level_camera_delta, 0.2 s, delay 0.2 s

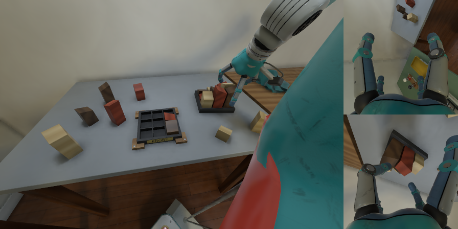R 217 197 385, -2 89 46, -97 -13 20, 56, tips 0 -34 123, 96 0 108, 0 34 123, -93 0 112. L -416 -41 -241, -8 52 85, 92 36 -13, 126, tips 0 73 123, 73 0 123, 0 -73 123, -73 0 123. Base. Head -46 43. Camera 352, 0 68 73, 100 0 0

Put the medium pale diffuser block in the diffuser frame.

R583529449479515493500t500501500i500500500m500499500r496500496 L500500500500500500500 B500500500
